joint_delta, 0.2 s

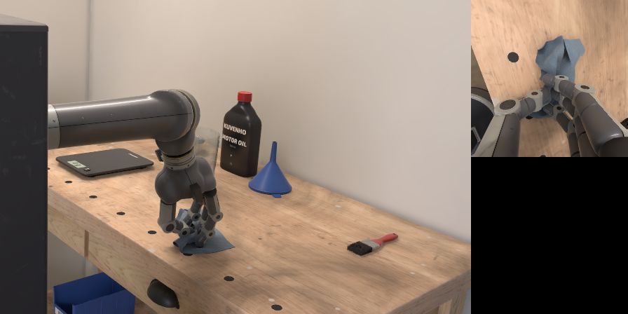R joints 18 101 -96 103 88 99 -47, 299 -625 909, 15 -38 -91, -25 -91 34, 0, tips 0 -12 174, 30 -4 175, 0 10 181, -30 -3 175. Torso joints 799. Camera -572 110 1397, 69 -66 -28, -67 -74 9

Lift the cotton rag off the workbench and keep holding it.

R502500501516498501486500t500507497i500500500m500486494r500500500
